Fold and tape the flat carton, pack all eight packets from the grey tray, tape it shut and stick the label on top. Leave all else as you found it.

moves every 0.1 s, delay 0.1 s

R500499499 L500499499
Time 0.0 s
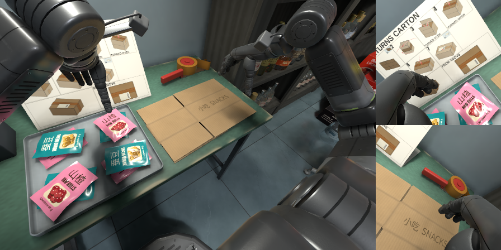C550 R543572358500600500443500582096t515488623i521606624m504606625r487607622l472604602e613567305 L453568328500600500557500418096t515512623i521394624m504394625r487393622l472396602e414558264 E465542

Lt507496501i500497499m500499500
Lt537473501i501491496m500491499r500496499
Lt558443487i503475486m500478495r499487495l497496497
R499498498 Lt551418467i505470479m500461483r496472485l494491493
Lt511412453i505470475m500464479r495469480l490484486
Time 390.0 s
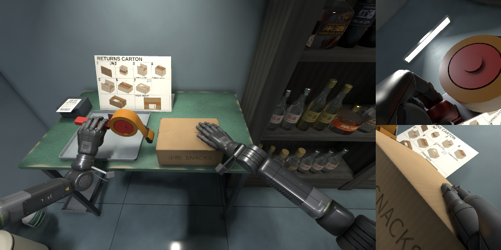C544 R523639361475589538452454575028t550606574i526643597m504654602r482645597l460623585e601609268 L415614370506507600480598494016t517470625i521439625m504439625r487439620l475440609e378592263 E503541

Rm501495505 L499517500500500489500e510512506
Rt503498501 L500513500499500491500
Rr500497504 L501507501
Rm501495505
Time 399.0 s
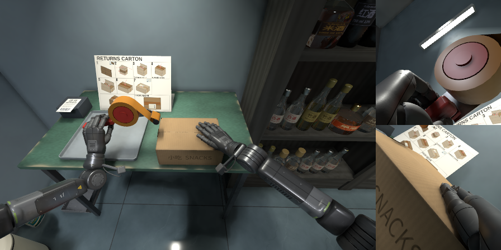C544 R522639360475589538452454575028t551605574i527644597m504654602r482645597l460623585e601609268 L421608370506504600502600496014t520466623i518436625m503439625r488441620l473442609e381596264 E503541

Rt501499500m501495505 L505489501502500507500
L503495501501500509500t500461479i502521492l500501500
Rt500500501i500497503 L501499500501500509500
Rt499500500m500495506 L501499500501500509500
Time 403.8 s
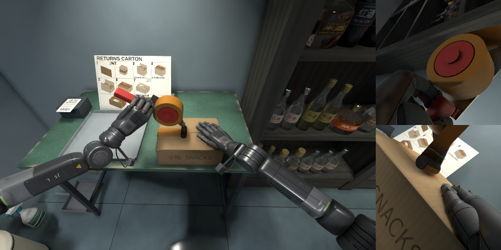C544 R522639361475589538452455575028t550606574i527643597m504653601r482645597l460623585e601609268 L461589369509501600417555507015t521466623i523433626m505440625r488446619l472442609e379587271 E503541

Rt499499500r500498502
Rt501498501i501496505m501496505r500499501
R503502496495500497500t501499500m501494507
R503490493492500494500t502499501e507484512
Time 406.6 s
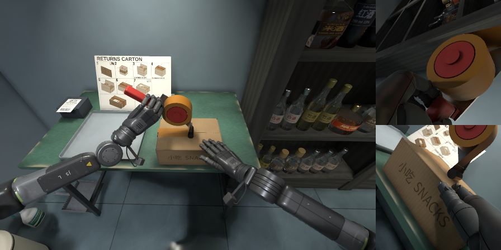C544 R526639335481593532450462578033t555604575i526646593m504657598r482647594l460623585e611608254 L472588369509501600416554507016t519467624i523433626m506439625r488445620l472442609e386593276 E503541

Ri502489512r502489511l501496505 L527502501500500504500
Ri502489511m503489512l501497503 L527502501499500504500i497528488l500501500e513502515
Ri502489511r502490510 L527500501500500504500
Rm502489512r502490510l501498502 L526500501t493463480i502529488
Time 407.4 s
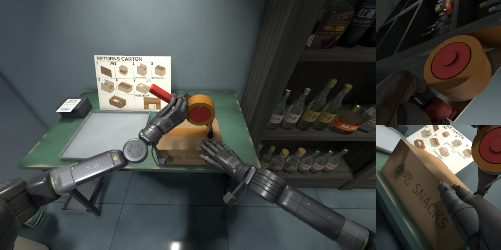C544 R526638335480592533450461578030t555604575i527644596m504655601r482645597l461621587e611608254 L492588369509501600413548507015t516466623i515434625m504438626r488444620l472442609e397597286 E503541

Rr501491509l500499501 L522500501499500507500
Ri501488511m502488512l500500501 L520499501500500508500
Rm502487512r501490509 L519500500500501509500e508484517
L517500500500501511500
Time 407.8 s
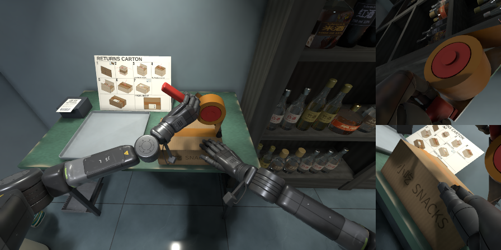C544 R526638335480592533450461578030t555604575i527644596m504654601r482645597l460621587e611608254 L501586369508501600410543507016t518466624i519433626m504439625r488445620l472441609e403595292 E503541

Rm502487513l500498502 L516501501500500512500i501529488m501510495l500501500
Ri501488512l500497503 L514499501500500512500
Rm502487513r502490510l500498502 L512497501500500513500i501530487
Rm502486513r502489510l500499500 L512497501501500513500
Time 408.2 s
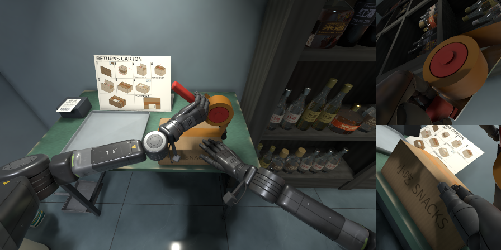C544 R525638335480592533450461578030t555604575i527643596m504654601r482645597l460621587e611608254 L508586369509502600405531507015t519466623i518433626m504439625r489446619l472442609e406588298 E503541

Rl500500499 L512497501501500512500
Rl500501499 L511497501501500513500
Rr501489511l500501498 L510496502501500514500
Rl500502498 L510496502501500515500
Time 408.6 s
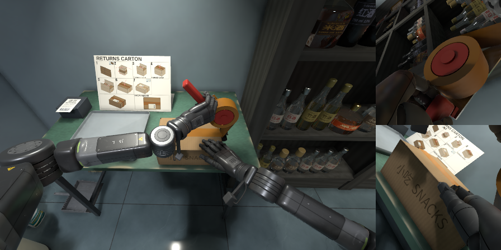C544 R525638335480592533450461577029t555604575i527643597m504654601r483644598l460622586e611608254 L514586369509503600401513508015t521465623i521431626m505439625r489446619l472442609e411578305 E503541

Rl500501499 L511497502500500515500i500529489m500510496r500501500l500499500
Rr501490510 L511497502500499516500
Rm502486513 L511499502500499516500i499529489r499499501
Rr501491510 L510501503500499516500t486464481i496528490m501507497r499500501
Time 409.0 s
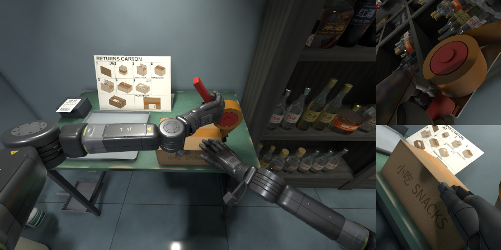C544 R525638335480592533450461578030t555604575i527643597m504654601r483645598l460623585e611608254 L520585369508504600400495509014t526465623i525431626m504442624r489447619l472441609e417568310 E503541

L509502504500499516500e519467510
Rr501490510 L510501503500499516500e520467509
Rm502486514r501488511 L511500503500500515500i498532487r500499501l500501500e522469508
Rr501488511 L510502503500499515500e521473506
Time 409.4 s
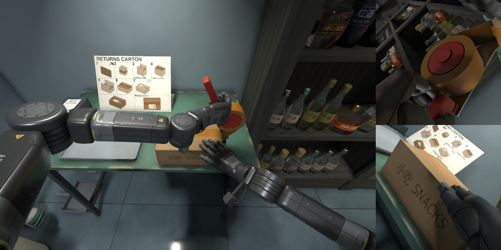C544 R525638335480592533450461578030t555604575i527643597m505654601r483645598l460623585e611608254 L525586369508505600403479509013t525464623i522430626m505441625r488447620l472441609e423560313 E503541

Rr501490509 L510502503500499514500t486466481i499534486r500497501e522475505
Ri500489511 L511501502500499512500e524477504
Rr500491508 L511502501500500511500
L510502502500499510500i499530489r500501499l500499500
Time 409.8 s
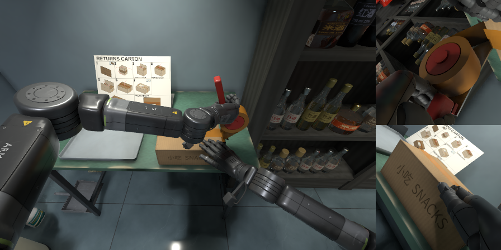C544 R525638334479592533450461578030t555604575i527643597m505654601r483644598l460623585e611608254 L531587370507506600408463509013t526463623i521430626m505440625r488445621l472442609e431552315 E503541

Rm502486513 L510503502500499510500
Rr501490510 L509502502500500509500m500507497r500503499
Rr501490510 L505499501501500506500i501535485
Ri500488511m502485514 L500498501
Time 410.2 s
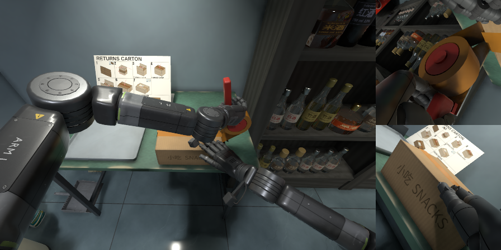C544 R525638334479592533450461577030t555604575i527644597m504654601r482644597l460623585e611608254 L536589370506506600413452509013t525463623i518430626m505440625r488446620l472441609e439547316 E503541

Rr501491510 Lm500509496r500499501l500501500
Li501531488r500497501
hold
Rr500492508
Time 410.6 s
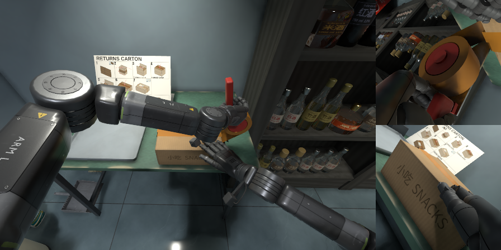C544 R525638334479592533450461577030t555604575i527643597m504654601r482645598l460623585e611608254 L536589370506506600413451508013t525463623i519429626m504440625r488446621l472442609e440547316 E503541

Lr500502499l500499500
Rm502484514
hold
Rr501491508
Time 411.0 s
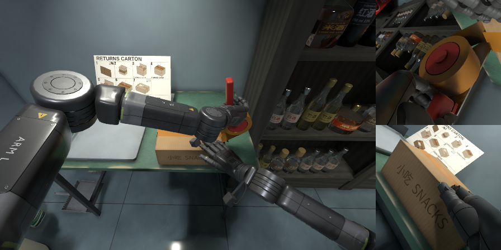C544 R525638334480592533450461577030t555604575i527643597m504654601r482645598l460623585e611608254 L536589370506506600413451508013t525463623i520429626m504440625r488446620l472441609e440547316 E503541

hold
Rm502484515
Rr500491509
Rr500492509
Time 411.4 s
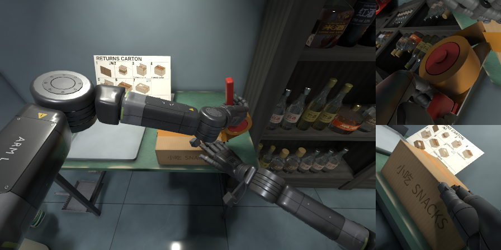C544 R525638334479592533450461577029t555604575i527643597m504654601r482644598l460623585e611608254 L536589370506506600413451508013t525463623i520429626m504440625r488447620l472441609e440547316 E503541

hold
hold
Ri500489511
Rr501492508
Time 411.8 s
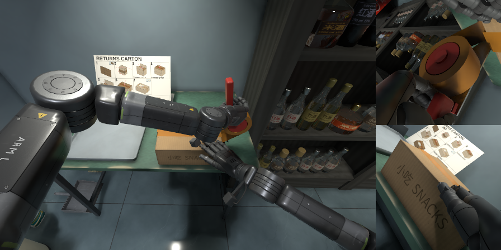C544 R525638334479592533450461577030t555604575i527643597m504654601r482645598l460623585e611608254 L536589370506506600413451508013t525463623i520429626m504440625r488447620l472441609e440547316 E503541

hold
Rm502483516
hold
hold
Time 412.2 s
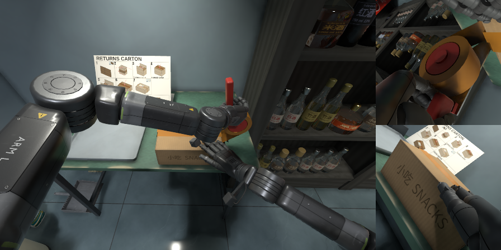C544 R525638334480592533450461577030t555604575i527644597m504654601r482645598l460623585e610608254 L536589370506506600413451508013t525463623i520429626m504440625r488447620l472441609e440547316 E503541

hold
hold
hold
hold
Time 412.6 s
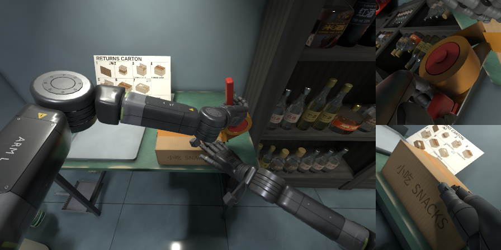C544 R525638334479592533450461577030t555604575i527644597m504654601r482645598l460623585e610608254 L536589370506506600413451508013t525463623i520429626m504440625r488447620l472441609e440547316 E503541

hold
hold
Rm502482516r500492507
hold
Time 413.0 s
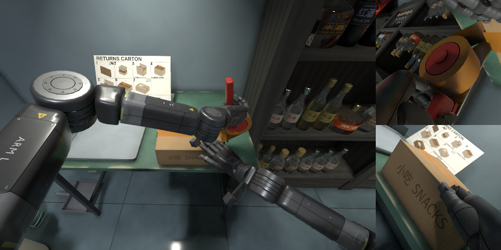C544 R525638334479592533450461577030t555604575i527644597m504654601r482645598l460623585e610608254 L536589370506506600413451508013t525463623i520429626m504440625r488447620l472441609e440547316 E503541

hold
Rr500491508
Rr500492508
hold
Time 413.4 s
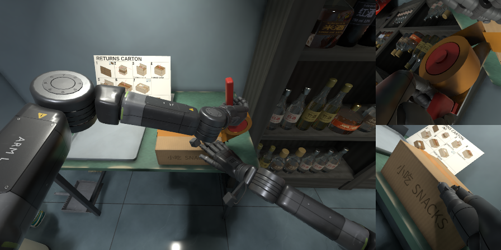C544 R525638334479592533450461577030t555604575i527643597m504654602r482644597l460623585e611608254 L536589370506506600413451508013t525463623i520429626m504440625r488447620l472441609e440547316 E503541

Rr501493507
Rr501492508
hold
Rm502482516
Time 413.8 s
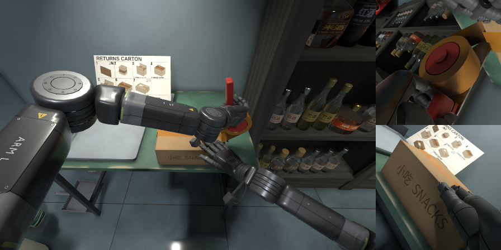C544 R525638334479592533450461577030t555604575i527643597m504654602r482644598l460623585e611608254 L536589370506506600413451508013t525463623i520429626m504440625r488447620l472441609e440547316 E503541

Ri500489510
hold
Rr501492509
hold
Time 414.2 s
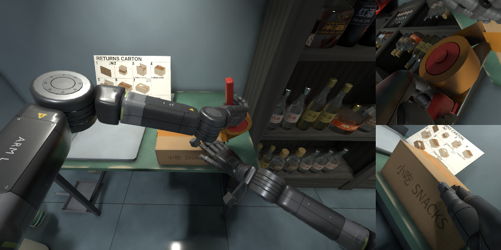C544 R525638334479592533450461577029t555604575i527643597m504654602r482644598l460623585e611608254 L536589370506506600413451508013t525463623i520429626m504440625r488447620l472441609e440547316 E503541

Ri500489510r501491509
Rr501492508
hold
Ri500488511m502482516
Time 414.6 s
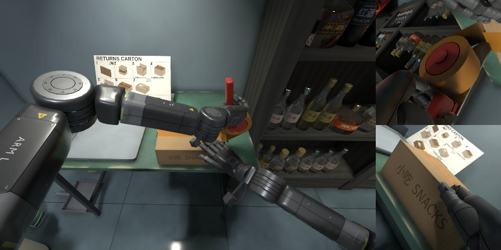C544 R525638334479592533450461577029t555604575i527643597m504653602r482644598l460623585e611608254 L536589370506506600413451508013t525463623i520429626m504440625r488447620l472441609e440547316 E503541

Ri500489510
hold
Ri500489511
Rr500493508
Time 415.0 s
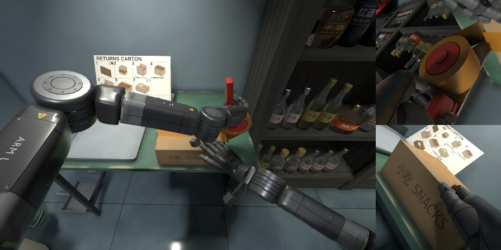C544 R525638334480592533450461577029t555604575i527643597m504653602r482644598l460623585e611608254 L536589370506506600413451508013t525463623i520429626m504440625r488447620l472441609e440547316 E503541

hold
hold
Rr501493507
Rr500494506
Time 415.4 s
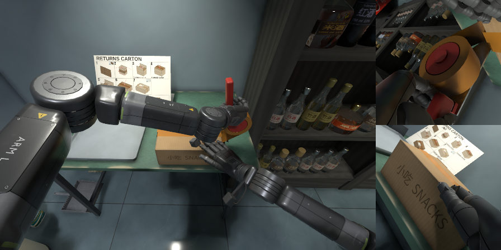C544 R525638334479592533450461577029t555604575i527643597m504653602r482645598l460623585e610608254 L536589370506506600413451508013t525463623i520429626m504440625r488447620l472441609e440547316 E503541

hold
Ri500489511
L497497501500499501500
L499497501500499498500
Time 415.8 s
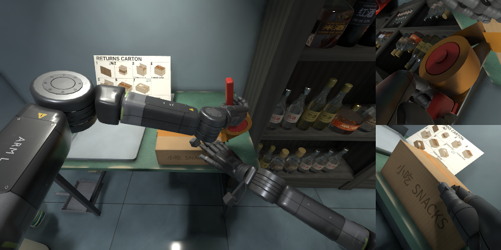C544 R525638334479592533450461577029t555604575i527643597m504654602r482645598l460623585e610608254 L536589370506506600413451508013t525463623i520429626m504440625r488447620l472441609e440547316 E503541

Rm502481516 L500498501500499493500
Rr501494506 L501498500500498488500
L503498500500497485500i499534486m501510495r500499500l500501500
Ri500489510 L504497500501497483500
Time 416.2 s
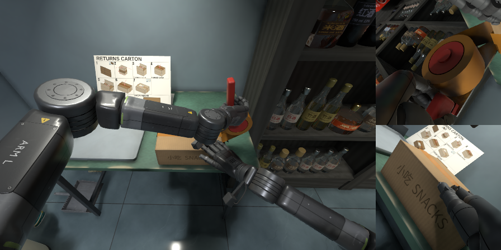C544 R525638334479592533450461577029t555604575i527643597m504653602r482645598l460623585e611608254 L537589370506506600408461508014t524463623i522429626m504439625r488447620l472441609e439553316 E503541

L505496500501497482500e500528498
L507495499501497483500t491467482m500513495r501504499l500499500
L512494499501498485500
L517491498500499487500t494465481i501529488r501507497
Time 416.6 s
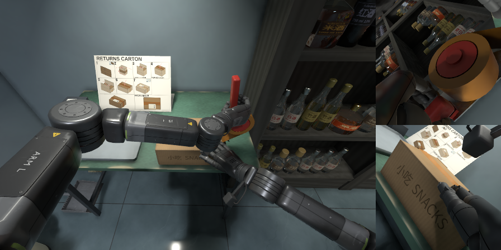C544 R525638334479592533450461577029t555604575i527643597m504653602r482645598l460623585e611608254 L541588370502504600401486503015t515466623i519434625m504437626r487441622l472442609e440567315 E503541

L522488498500499490500t495463481i501526489m501513494r501509496l500501500
L526484498500499492500l498501500
L528481498500500494500
Rm502481517r500494506 L527474498500500495500t499459479i496515494m500510496e526490500
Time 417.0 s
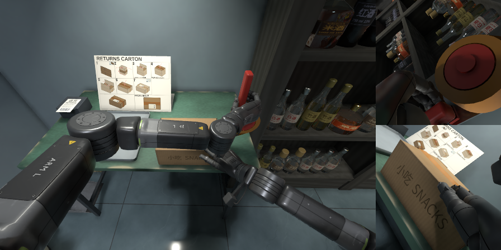C544 R525638334479592533450461577029t555604575i527643597m504653602r482645598l460623585e611608254 L549585369501504600400499501016t511471624i525441624m505439625r487440622l472440610e447570315 E503541

L525467498t502457479i495510496m500508497e525483500
L522460499e522477500
Rm502481517 L518458499t503457479i497514494r502510496l499501499e518473500
L512464499t504458480i497516493e513475500
